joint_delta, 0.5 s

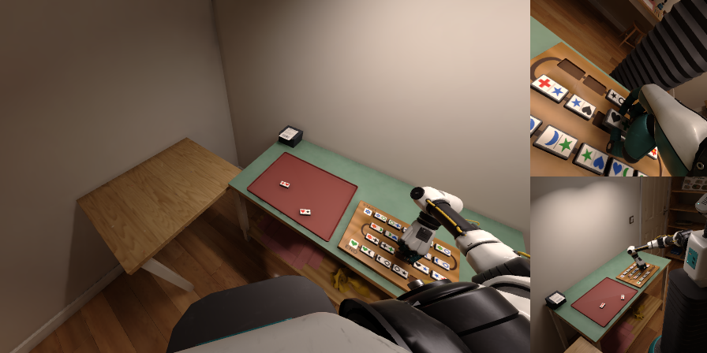R joints -8 62 68 84 -105 -150, 172 -583 56, 0 0 -100, -64 77 0, 13, tips 18 27 107, 18 65 108, 6 45 63, -10 43 56, -22 41 51. Torso joints 443. Base. Camera 67 -23 744, 65 -14 -75, -21 -98 0

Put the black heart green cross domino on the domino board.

R508484485476497491487t500505497i501493497m500499501r500499500l501499501 B500500500
